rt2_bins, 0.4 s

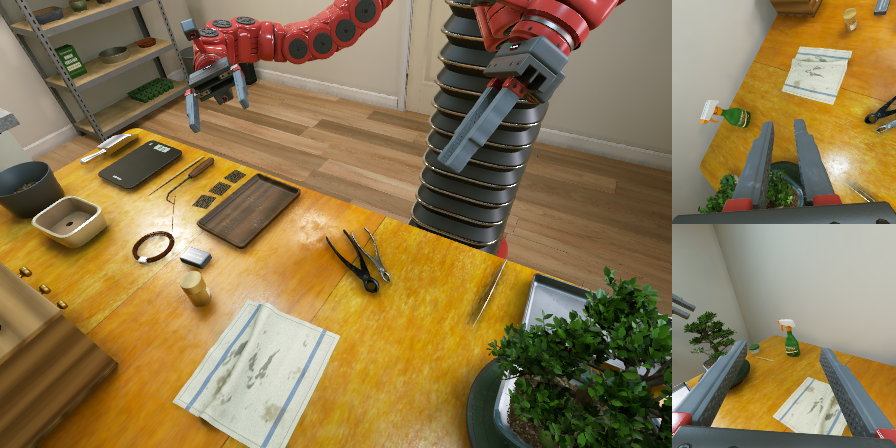R 672 -288 390, 68 73 -7, 69 -66 -28, 80. L 668 102 418, 62 -32 -72, -75 -53 -41, 22. Camera 1034 184 679, -57 -41 -71, -52 85 -7

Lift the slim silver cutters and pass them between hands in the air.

0 128 128 128 128 128 128 0 106 101 102 171 139 94 186
